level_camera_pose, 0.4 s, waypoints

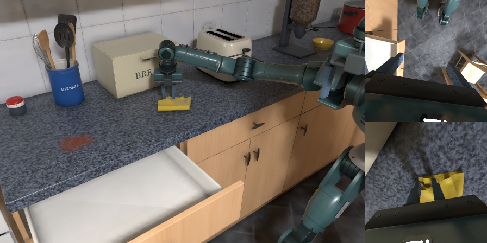R -60 574 1108, 0 99 17, 100 0 1, 27. L 348 302 546, 0 100 0, 57 0 -82, 110. Camera 1503, 0 54 84, 100 1 0
R485643527500599517600500501027 L587575386500600500557500418110

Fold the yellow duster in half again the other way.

R486643527500599517600500501012
